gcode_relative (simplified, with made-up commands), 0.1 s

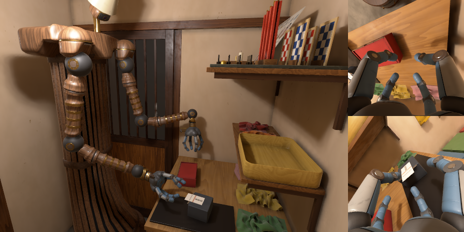R 607 -170 925, 97 -18 -17, -17 3 -99, 46, tips 0 -33 179, 85 0 179, 0 33 179, -85 0 179. L 619 305 976, 12 -24 -96, -46 85 -27, 70, tips 0 45 179, 45 0 179, 0 -45 179, -45 0 179. Base. Camera 815 -1073 1624, -25 93 -26, 97 26 2

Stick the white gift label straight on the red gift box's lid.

T1 G91 G1 X4.7 Y-0.6 Z-1.7 A0.0 B0.0 C0.0 S45.6
T2 G91 G1 X0.0 Y0.0 Z0.0 A0.0 B0.0 C0.0 S70.1
